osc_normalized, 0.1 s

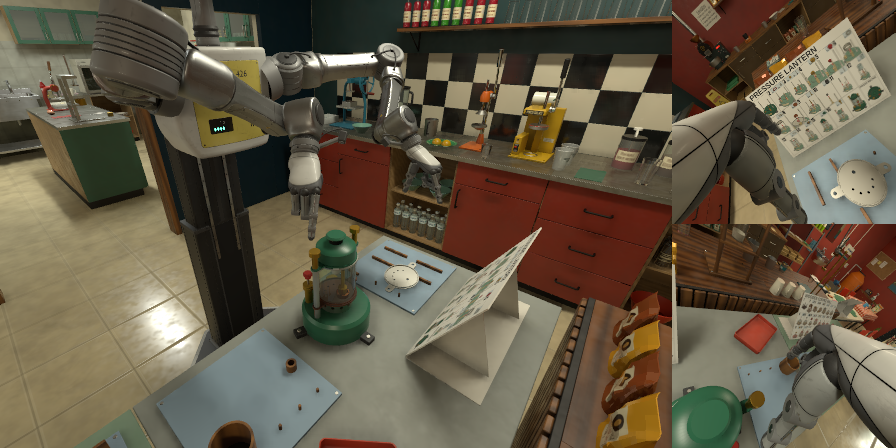R 521 -74 363, 0 0 -100, 67 -74 0, 74, tips 9 -10 133, 17 112 134, 6 47 81, -10 43 71. L 569 351 301, 0 0 -100, -100 -1 0, 74, tips 9 10 133, 17 -112 134, 7 -47 80, -11 -43 72. Base. Camera 980 -506 700, -59 65 -48, 74 67 0

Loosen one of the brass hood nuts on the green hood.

[0.000, 0.000, -0.019, 0.000, 0.000, 0.000, -0.21, 0.000, 0.025, 0.000, -0.006, -0.025, 0.000, 0.000, 0.000, 0.000, 0.000, 0.000, 0.000, 0.000, 0.000, 0.000, 0.000, 0.000, 0.000, -0.42, 0.000, 0.000, 0.000, 0.000, 0.000, 0.000, 0.000, 0.000, 0.000, 0.000, 0.000, 0.000, 0.000, 0.000, 0.000]
